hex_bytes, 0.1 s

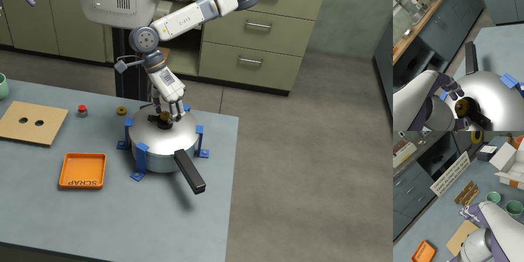R -449 622 1005, 50 58 -65, -87 33 -37, 96, tips 15 -12 123, 21 106 124, 4 106 125, -13 107 122, -28 104 102. L -12 818 843, 0 100 0, -76 0 65, 38, tips 15 -20 125, 24 -72 125, 6 -73 125, -10 -42 58, -22 -40 54. Camera 1777, 7 72 69, 100 -9 0

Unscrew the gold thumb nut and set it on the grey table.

8008007FF80080080000080080080080080080080080080080080080080080080080C8017FD80D815A989E880080080080080080080080080080080783C800800800
